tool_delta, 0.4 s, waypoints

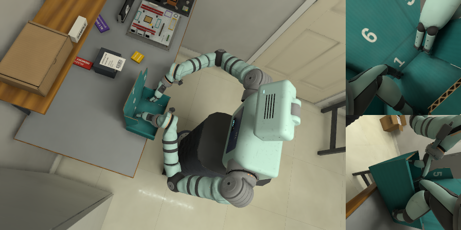R 92 1110 449, -49 86 12, -34 -6 -94, 31, tips 13 18 104, 21 63 105, 3 60 105. L 72 1127 321, -2 100 7, 94 4 -33, 81, tips 12 10 102, 18 -89 104, 3 -90 105. Base. Camera 1961, 18 94 29, 98 -19 0

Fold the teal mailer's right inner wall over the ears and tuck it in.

R499500502500500500476t500515497i496490498m500496499 L499501512498501500491t500496501i500500500m501514502 B500500500
